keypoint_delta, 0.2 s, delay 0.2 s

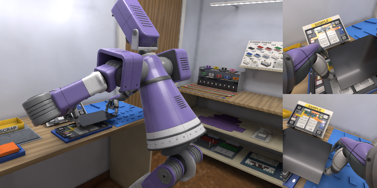R -172 466 1257, -22 95 -23, -74 0 68, 45, tips 13 6 124, 14 88 125, 6 44 72, -10 41 63. L -345 463 1070, 21 95 24, 73 1 -68, 42, tips 13 -9 125, 14 -88 126, 6 -43 71, -10 -40 63. Base. Camera 1316, 1 25 97, 100 -5 0

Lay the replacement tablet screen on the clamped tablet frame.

R460507433503499498496499503t502500500i502500500m500500500r500500501 L463506435497500503504500497t502498500i501503500m500499496r500499497 B500500500
